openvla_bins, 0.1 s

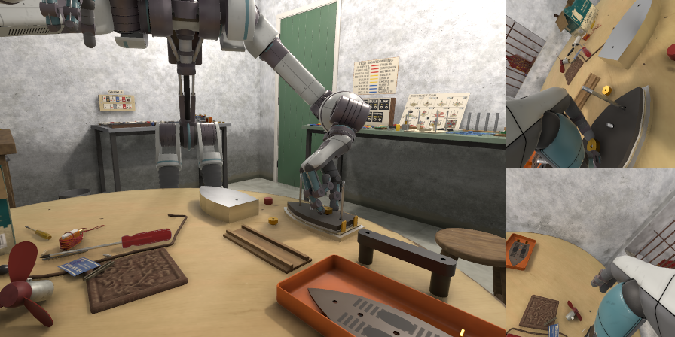R -310 -246 524, 0 98 21, 25 20 -95, 119, tips 21 -14 152, 30 130 154, 6 130 155. L 180 90 719, 18 98 -11, 89 -11 45, 8, tips 21 -38 153, 24 -77 154, 9 -55 80. Base. Camera 291, 0 -98 -21

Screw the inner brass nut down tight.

128 128 128 128 128 128 255 128 128 128 128 128 128 128 128 128 128 128 128 128 161 136 0 128 128 128 128 128 128 128 128 128 128 128 128
